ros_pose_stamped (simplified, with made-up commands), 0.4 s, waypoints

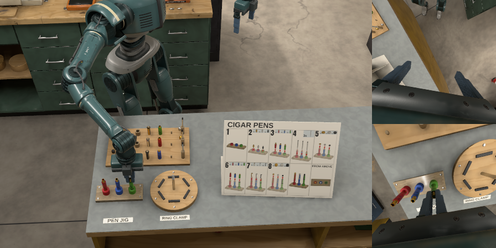R 449 -585 98, 1 -1 -100, 79 62 0, 9. L 478 151 375, 0 0 -100, 0 100 0, 110. Base. Camera 1190 -1234 1441, -40 54 -74, 81 58 -1
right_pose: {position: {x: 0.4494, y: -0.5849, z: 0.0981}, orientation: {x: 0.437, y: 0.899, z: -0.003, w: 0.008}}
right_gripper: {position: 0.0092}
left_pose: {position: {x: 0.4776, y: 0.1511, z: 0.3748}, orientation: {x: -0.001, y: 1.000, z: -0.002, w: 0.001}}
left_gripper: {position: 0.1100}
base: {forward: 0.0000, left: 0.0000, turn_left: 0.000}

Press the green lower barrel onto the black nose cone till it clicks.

right_pose: {position: {x: 0.4488, y: -0.5847, z: 0.0991}, orientation: {x: 0.436, y: 0.900, z: -0.002, w: 0.003}}
right_gripper: {position: 0.0222}
left_pose: {position: {x: 0.4792, y: 0.1491, z: 0.3749}, orientation: {x: -0.001, y: 1.000, z: -0.001, w: 0.000}}
